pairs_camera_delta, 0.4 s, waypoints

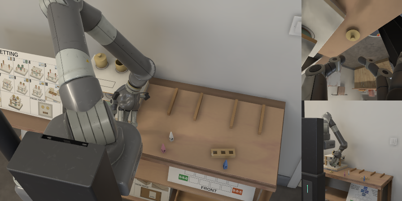R -147 82 1460, -43 72 55, 39 70 -60, 33, tips 0 -30 176, 30 123 158, 0 27 178, -30 124 157. Camera 1302, -7 -63 -77

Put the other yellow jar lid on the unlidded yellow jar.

position x=+6 y=+52 z=+64 rotation rx=+0.1 ry=+0.2 rz=-0.2 grip=+1 thumb thumb_x=+0 thumb_y=+0 thumb_z=+0 index index_x=+0 index_y=+2 index_z=-2 middle middle_x=+0 middle_y=+0 middle_z=+0 ring ring_x=+0 ring_y=+0 ring_z=+0
